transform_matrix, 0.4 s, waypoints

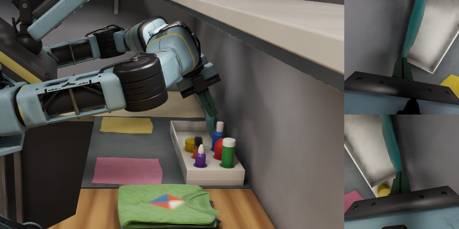R 649 -102 905, 47 -8 -88, 87 -12 47, 2. L 670 41 908, 48 -7 -88, -87 11 -48, 2. Base. Camera 241 -1248 1239, 24 93 -28, 97 -24 5
right matrix: 0.141 0.874 0.465 0.649 0.990 -0.117 -0.081 -0.102 -0.017 0.472 -0.881 0.905; gripper: 0.002
left matrix: -0.131 -0.870 0.476 0.670 -0.991 0.113 -0.066 0.041 0.004 -0.480 -0.877 0.908; gripper: 0.002
base: 0.000 0.000 0.000

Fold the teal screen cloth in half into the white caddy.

right matrix: 0.140 0.869 0.475 0.666 0.990 -0.116 -0.080 -0.104 -0.014 0.482 -0.876 0.901; gripper: 0.000
left matrix: -0.133 -0.865 0.484 0.686 -0.991 0.114 -0.069 0.039 0.005 -0.489 -0.873 0.903
